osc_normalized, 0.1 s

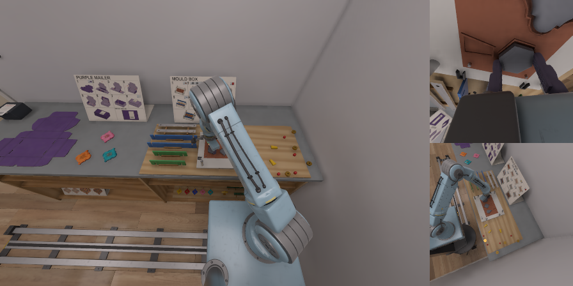R 510 225 39, 0 0 -100, -87 -50 0, 48. Base. Head 1 54. Camera 14 186 742, 59 1 -80, 2 -100 0

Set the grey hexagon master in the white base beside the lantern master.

[-0.003, 0.003, 0.006, 0.000, 0.000, 0.000, -0.17, 0.000, 0.000, 0.000, 0.000, 0.000]
